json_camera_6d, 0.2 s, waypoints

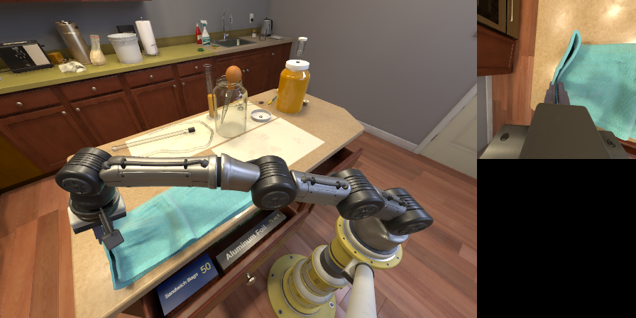R -315 186 409, -37 70 61, 73 -19 65, 4. Camera 497, 0 -72 -69
{"arm": {"position": [-0.315, 0.186, 0.409], "rotation": [-0.576, -0.689, 0.440, 0.731, -0.194, 0.655], "gripper": 0.004}}

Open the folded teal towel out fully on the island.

{"arm": {"position": [-0.323, 0.213, 0.428], "rotation": [-0.579, -0.686, 0.441, 0.730, -0.195, 0.655], "gripper": 0.003}}
